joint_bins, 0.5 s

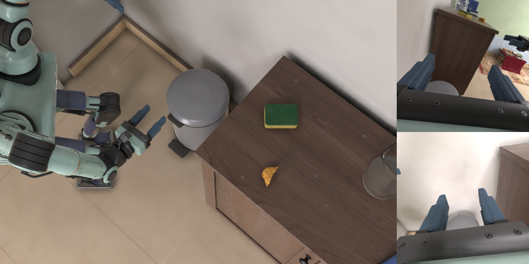R joints 17 17 -2 134 105 67 4, 351 -119 797, 66 74 -12, 75 -66 5, 53. L joints 54 21 2 120 76 86 25, 288 307 780, 68 -73 -7, -72 -68 14, 94. Torso joints 144. Camera 513 -704 2263, -2 34 -94, 100 -6 -4

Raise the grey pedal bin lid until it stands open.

118 187 126 110 151 105 89 72 128 128 128 128 128 128 128 255 128
